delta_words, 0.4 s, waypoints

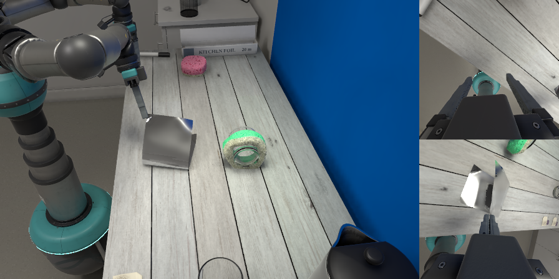R -195 587 788, 25 91 -32, 15 -37 -92, 1. L -301 588 1135, 0 100 0, 76 0 -65, 80. Camera 717, 0 66 75, 100 0 0

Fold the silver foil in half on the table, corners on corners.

R left 5 down 20 away 15 tipnear 3 tipright 1 open 1 L right 0 tipaway 0
